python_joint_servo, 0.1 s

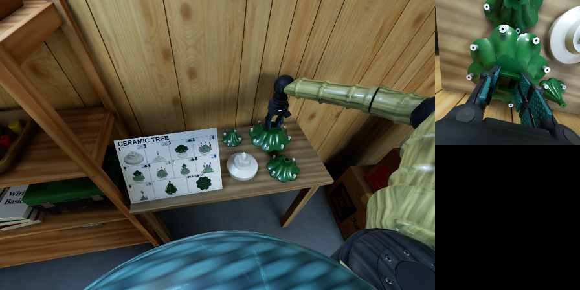R joints 83 68 81 92 86 74 38, 732 -536 150, 0 0 -100, 24 97 0, 39. Torso joints 745. Base. Head -19 49. Camera 124 -29 850, 62 -21 -76, -32 -95 0
arm.servo_j([1.443, 1.184, 1.406, 1.598, 1.506, 1.287, 0.666])
arm.gripper.move(0.039)
torso.move(0.745)
base.move(0.000, 0.000, 0.000)
head.move(-0.328, 0.861)

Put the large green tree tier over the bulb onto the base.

arm.servo_j([1.486, 1.201, 1.405, 1.711, 1.504, 1.333, 0.755])
arm.gripper.move(0.029)
head.move(-0.325, 0.860)
